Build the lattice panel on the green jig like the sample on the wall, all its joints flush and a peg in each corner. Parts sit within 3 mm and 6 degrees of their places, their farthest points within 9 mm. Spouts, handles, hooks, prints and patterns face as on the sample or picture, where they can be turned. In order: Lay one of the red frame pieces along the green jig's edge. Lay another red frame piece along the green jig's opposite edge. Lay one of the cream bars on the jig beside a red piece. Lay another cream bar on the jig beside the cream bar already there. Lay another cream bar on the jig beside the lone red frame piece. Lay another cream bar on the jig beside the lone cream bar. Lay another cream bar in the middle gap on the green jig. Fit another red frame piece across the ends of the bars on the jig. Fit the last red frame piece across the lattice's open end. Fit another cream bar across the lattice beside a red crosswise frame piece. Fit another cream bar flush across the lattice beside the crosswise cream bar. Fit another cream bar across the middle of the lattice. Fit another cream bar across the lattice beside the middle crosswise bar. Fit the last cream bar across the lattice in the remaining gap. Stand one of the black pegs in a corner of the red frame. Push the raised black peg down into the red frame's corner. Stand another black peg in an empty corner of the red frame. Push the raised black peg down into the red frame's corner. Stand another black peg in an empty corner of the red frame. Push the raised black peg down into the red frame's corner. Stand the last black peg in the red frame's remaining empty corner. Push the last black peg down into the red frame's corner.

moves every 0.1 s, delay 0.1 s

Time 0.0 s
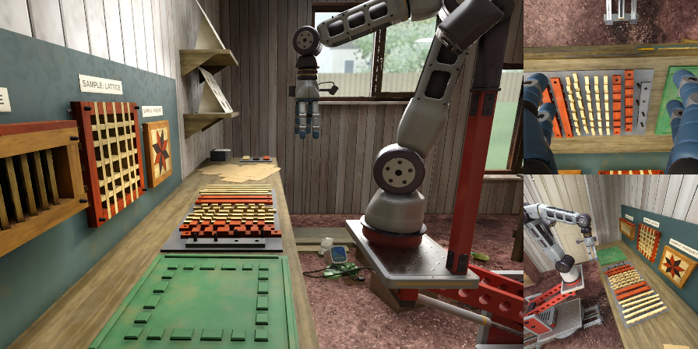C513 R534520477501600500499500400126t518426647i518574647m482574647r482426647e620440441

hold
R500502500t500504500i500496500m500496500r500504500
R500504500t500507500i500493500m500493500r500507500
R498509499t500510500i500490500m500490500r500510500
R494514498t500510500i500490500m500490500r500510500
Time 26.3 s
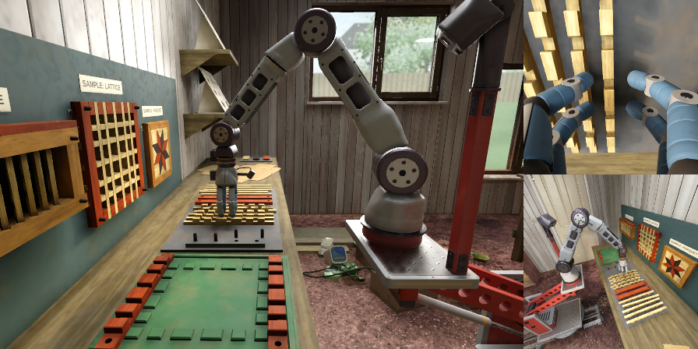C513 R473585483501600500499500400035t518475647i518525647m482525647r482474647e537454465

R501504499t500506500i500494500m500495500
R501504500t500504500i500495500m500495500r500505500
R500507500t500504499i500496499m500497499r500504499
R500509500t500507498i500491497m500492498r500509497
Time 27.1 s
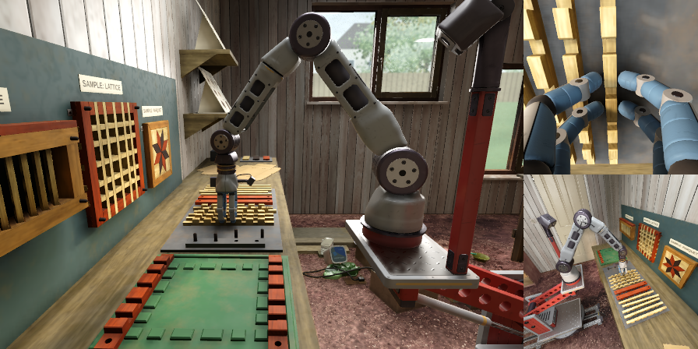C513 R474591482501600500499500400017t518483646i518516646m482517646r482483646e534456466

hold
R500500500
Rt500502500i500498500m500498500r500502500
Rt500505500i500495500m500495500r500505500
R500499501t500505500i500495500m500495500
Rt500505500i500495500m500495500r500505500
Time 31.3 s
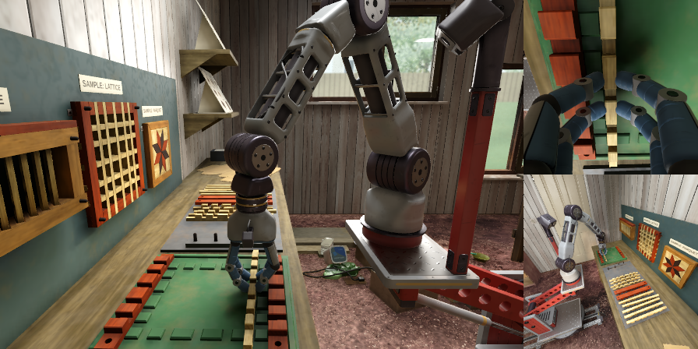C513 R496585384501600500400501503009t518487646i518512647m482512646r482488646e548452419

hold
R500501501
R501503500
R501505500
R500505500
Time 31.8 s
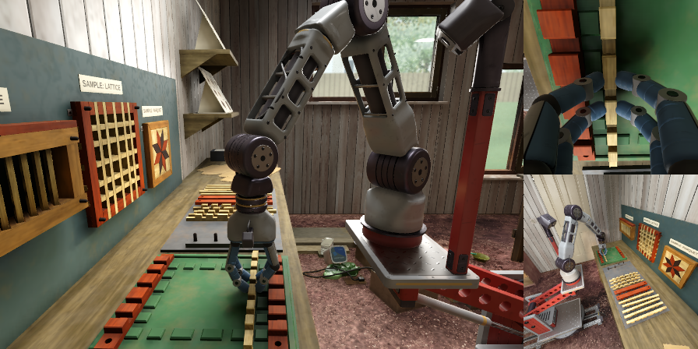C513 R496586384501600500400501503009t518487646i518512647m482512646r482488646e548452419

R500505500
R500504500
R500504500
R500503500
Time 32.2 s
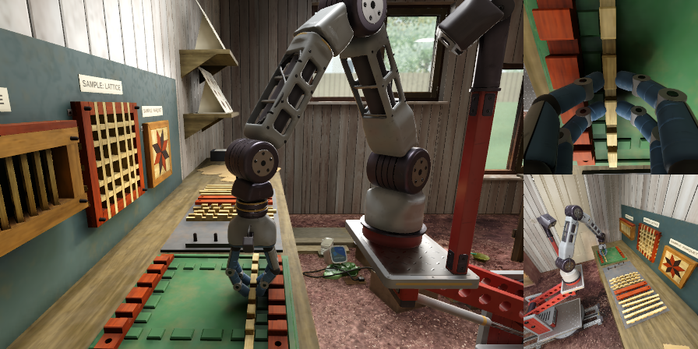C513 R496588384501600500400501503009t518487646i518512647m482512646r482488646e547453419

R500502500
R500502500
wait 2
Rt500504498i500493497m500494498r500506498
R500501500t500499500i500499500m500499500r500501500
Ri500501500m500501500r500499500
hold
R500501500t500499500i500501500m500501500r500499500
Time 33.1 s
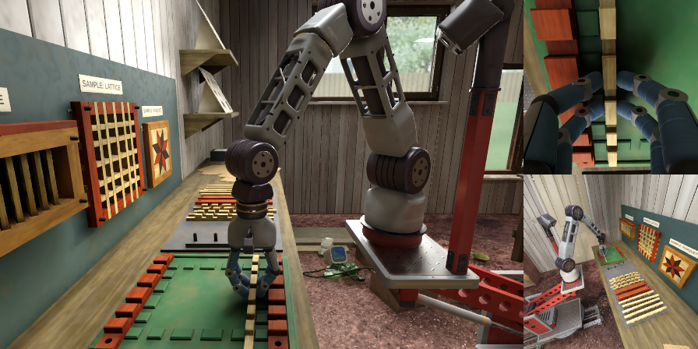C513 R496588384501600500400501503012t518486646i518513647m482513647r482486647e547453418

R500499500i500501500m500501500
R500492500t500497500i500502500m500502500r500498500
R500485501t500498500
R499480505500498501500t500499500i500502500m500502500
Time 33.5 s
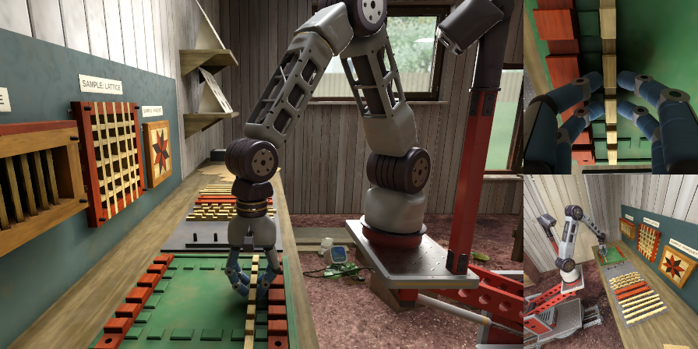C513 R496587384501600500400501503015t518484646i518515647m482515647r482485647e547453419

R498482511500495500500i500502500r500499500
R495488521500489500500
R493496531500484500500m500501500
R491500540500481500500
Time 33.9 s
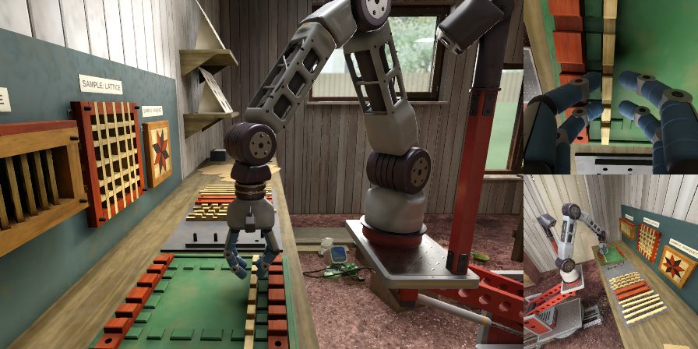C513 R495581390501600500400501492018t518483646i518517647m482516647r482483647e551450423

R490500545501480500500
R489500548501480500500
R489500548501481500500
R489500548500481500500
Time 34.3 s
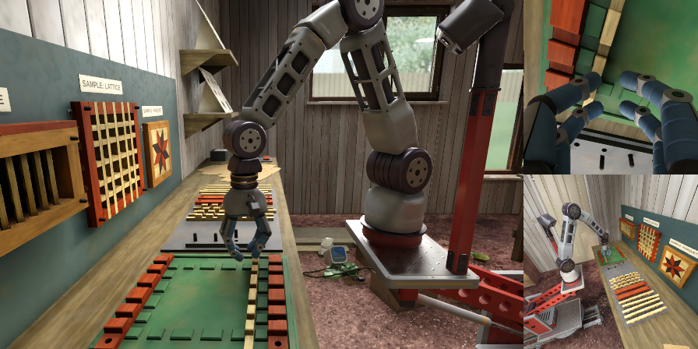C513 R491581409501600500406501465018t518483646i518517647m482517647r482483647e550448431

R489500547500481500500
R489500548501481500500
R490500547501481500500
R490500548501480500500
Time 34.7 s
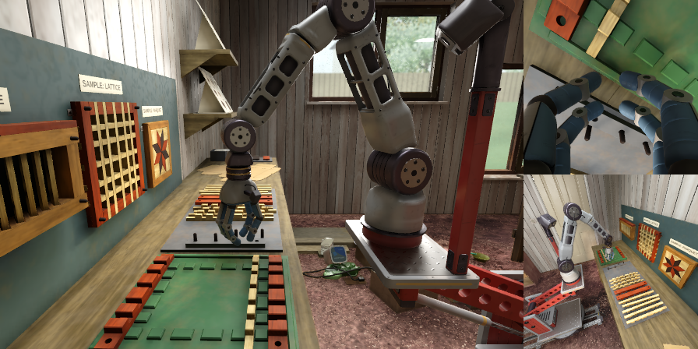C513 R487581428501600500419501442018t518483646i518517647m482517647r482483647e548447440

R490500547501480500500
R489500548501481500500
R489500547500481501500
R489500548500481501500
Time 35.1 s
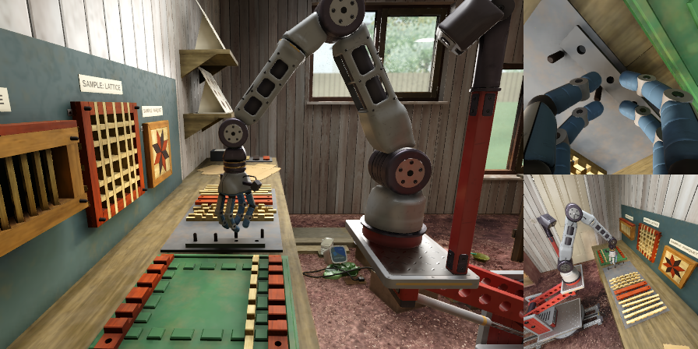C513 R483581447501600500437501422018t518483646i518517647m482517647r482483647e546448448

R489500547501480500500
R489500548501480500500
R490500547501481500500
R490500548501481500500
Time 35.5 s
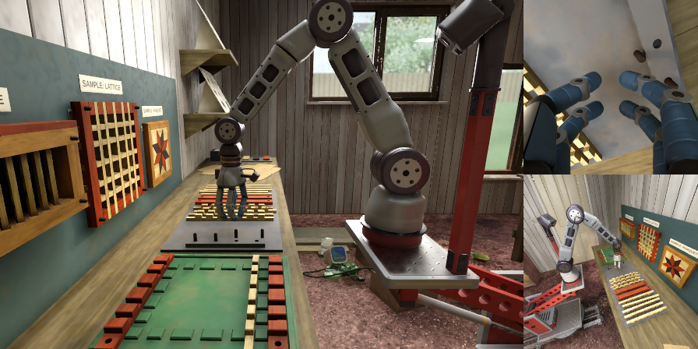C513 R479581467501600499461500408018t518483646i518517647m482517647r482483647e544449457

R489500546501481500500
R490500543500481500500
R492500537500481500500
R495500527500485500500
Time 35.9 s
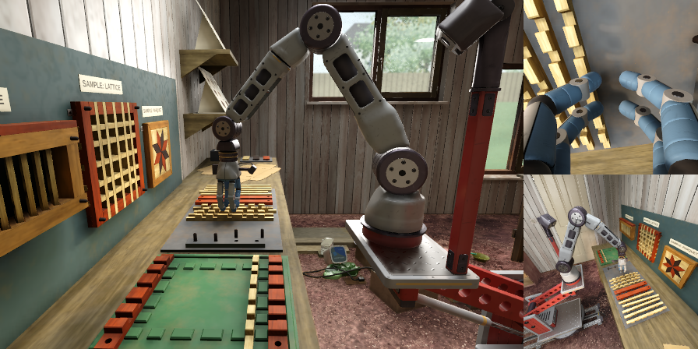C513 R475580485501600499487499401018t518483646i518517647m482517647r482483647e541452465

R497501516501491500500
R498508507501496500500
R498515503
R500512500
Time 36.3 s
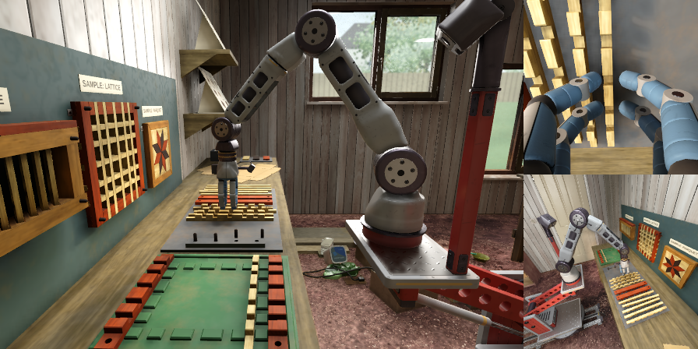C513 R473583491501600500499500400018t518483646i518517647m482517647r482483647e538454469

hold
R500500500
hold
R500501500
R501506500
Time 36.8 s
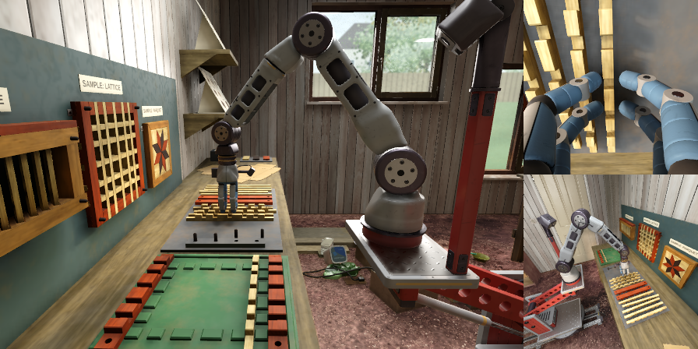C513 R473585491501600500499500400018t518483646i518517647m482517647r482483647e537455470

R501512500
R501516500
R500515500
R500509500
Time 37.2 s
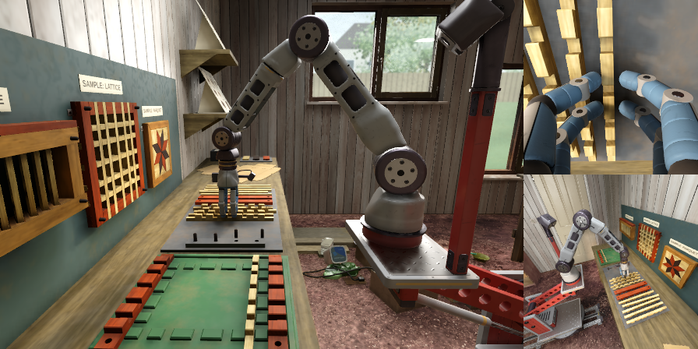C513 R474589491501600500499500400018t518483646i518517647m482517647r482483647e535457470

hold
Rr500499500
hold
Rt500501500i500498500m500498500r500502500
Rt500505500i500495500m500495500r500505500
R500500501i500495500
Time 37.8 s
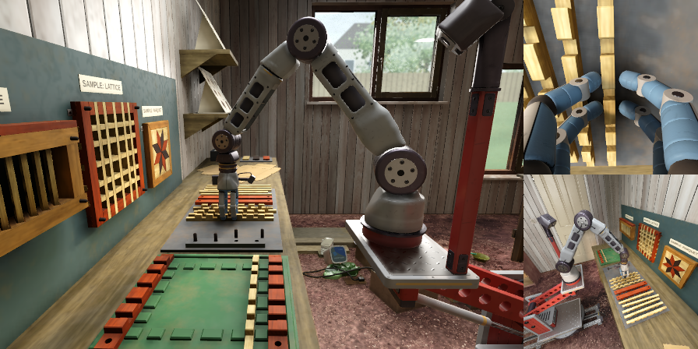C513 R474591491501600500499500400017t518483646i518517647m482517647r482483647e533458471

Rt500505500i500494500m500495500r500505500
Rt500501499i500498499m500498499r500501499
Rt500504498i500493497m500493497r500506497
R500500500t500507497i500488495m500489495r500511495
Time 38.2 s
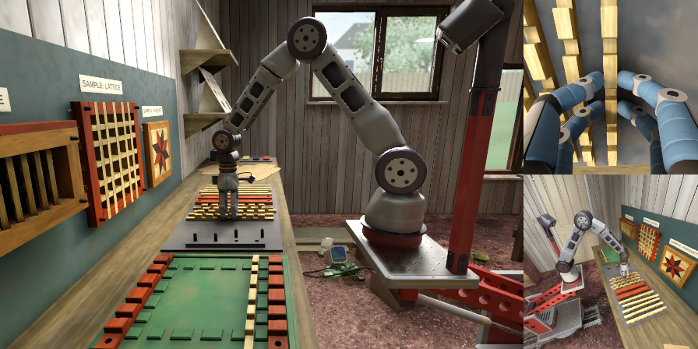C513 R474591491501600500499500400011t518487647i518514647m482514647r482487647e533458471

Rt500510496i500486494m500487494r500514494
Rr500513495
Rm500488495
hold
R500499500
R500496500
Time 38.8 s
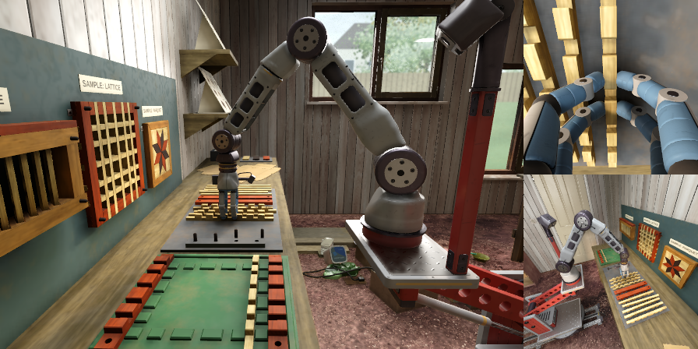C513 R474591491501600500499500400009t518488646i518512646m482512646r482488646e533458471

R500487500
R500477499
R501472495500502501500
R501473489500505500500
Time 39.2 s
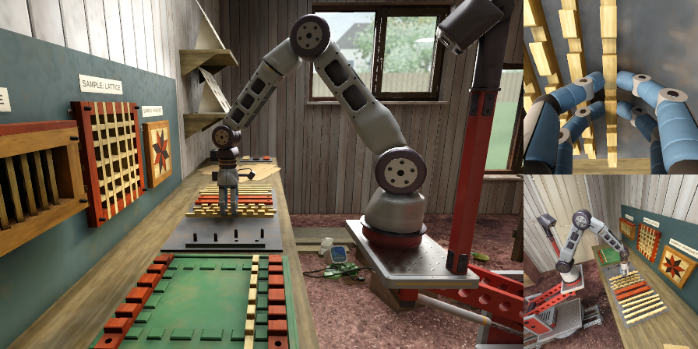C513 R474588491501600500499500400009t518488646i518512646m482512646r482488646e536455470

R503483479499511500500
R504494469499516500500
R505500460500519500500
R505500455500519500500
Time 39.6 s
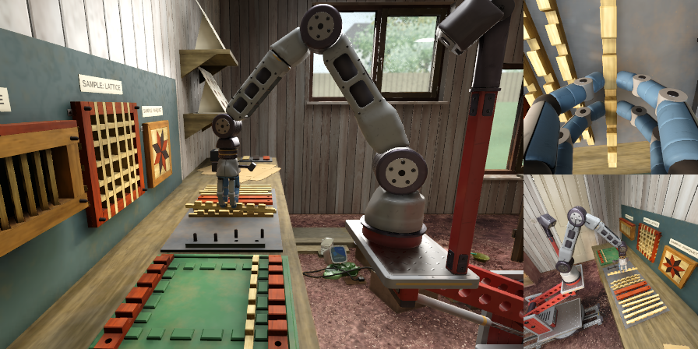C513 R475579484500600499485500401009t518488646i518512646m482512646r482488646e541451465

R506499452500519500500
R506500452499520500500
R506500452499520500500
R506500453499519500500
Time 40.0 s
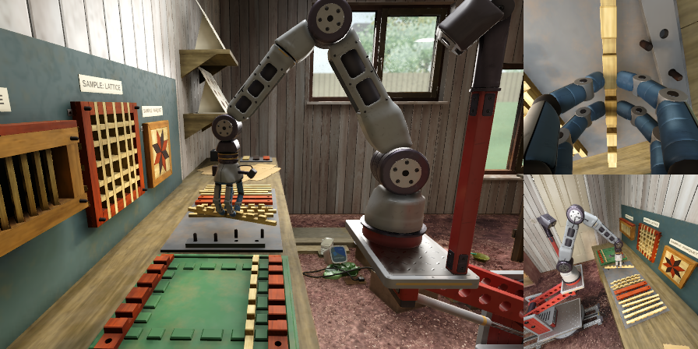C513 R477579465501600500459500409009t518488646i518512646m482512646r482488646e543449457

R506500452499519500500
R506500452499519500500
R506500452500519500500
R506500452500519499500
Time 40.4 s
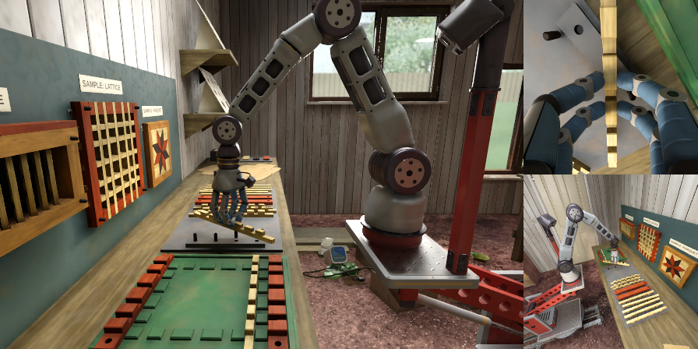C513 R479579445500600500436500423009t518488646i518512646m482512646r482488646e545448448

R506500452499520499500
R506500453499520500500
R506500453499519500500
R506500452500519500500
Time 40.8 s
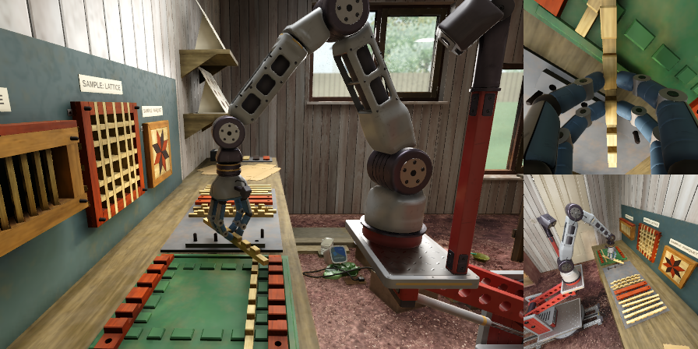C513 R481579426501600500417501444009t518488646i518512646m482512646r482488646e546448440

R506500452500519500500
R506500452499520500500
R506500453499520500500
R506499453499519500500
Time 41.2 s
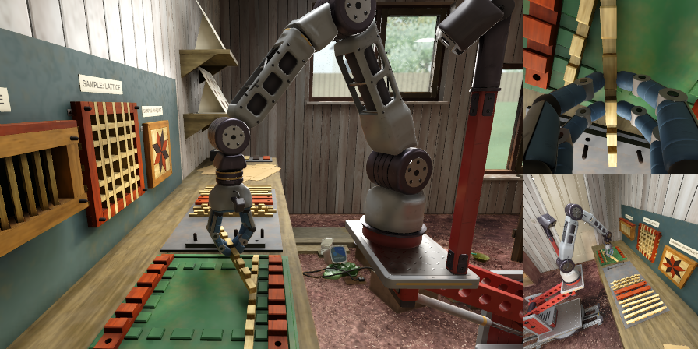C513 R483579406501600501405501468009t518488646i518512646m482512646r482488646e546450431

R506500457500519500500
R505500463500518500500
R503506473500514500500
R502512483499509500500
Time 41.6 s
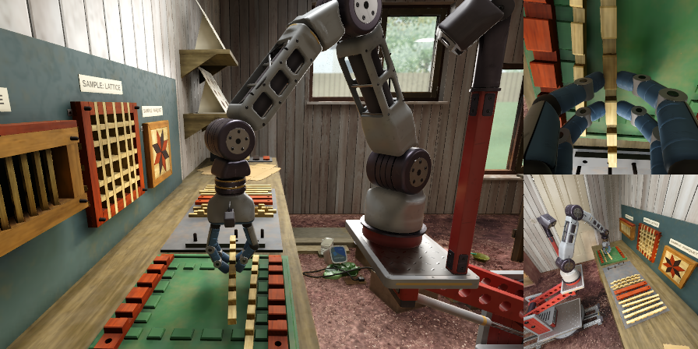C513 R485579389501600501400501494009t518488646i518512646m482512646r482488646e546452423

R500516493499505500500
R501515498
R500510500
hold
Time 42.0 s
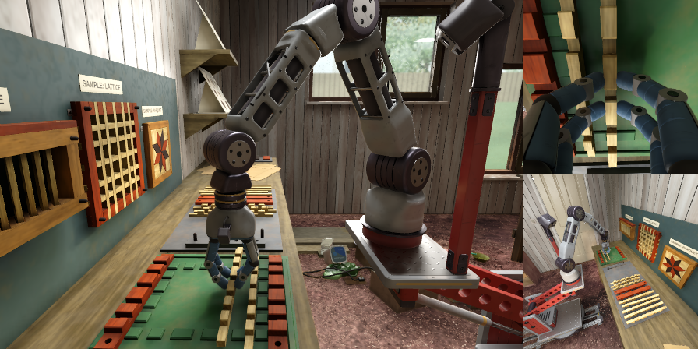C513 R486585385501600500400501503009t518488646i518512646m482512646r482488646e543455419

hold
hold
R501502500
R502504501499499500500
R502505500
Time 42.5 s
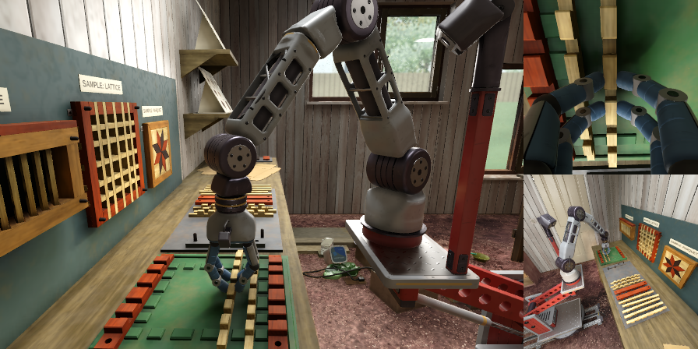C513 R486586384501600500400501503009t518488646i518512646m482512646r482488646e543455419

R501504500
R500505500
R500504501
R500504500
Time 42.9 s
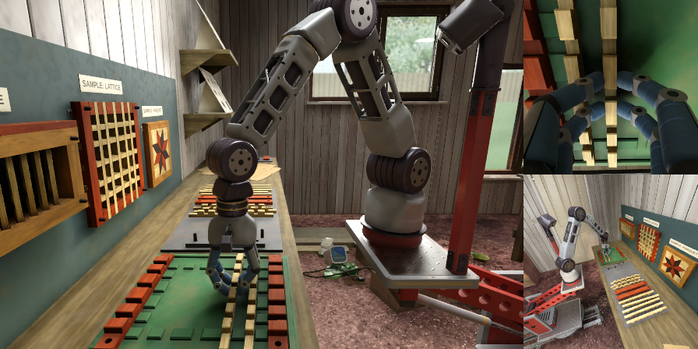C513 R486588385501600499400501502009t518488646i518512646m482512646r482488646e542456419

R500503500
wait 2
Rt500505498i500493497m500494498r500506498
Rt500501500i500499500m500499500r500501500
R500500500t500499500i500501500m500501500r500499500
hold
Rt500499500i500501500m500501500r500499500
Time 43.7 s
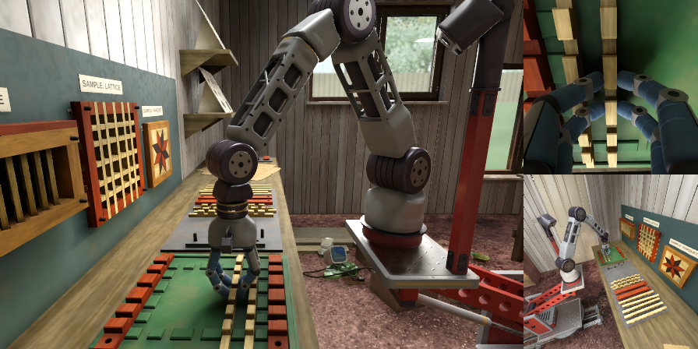C513 R486589385501600499400501502012t518486647i518514647m482514646r482486646e542456418

R500499500t500499500m500501500r500499500
R500492500t500498500i500502500m500502500r500498500
R500485501
R499481506500497500500i500502500
R498482513500494500500t500499500m500501500r500499500
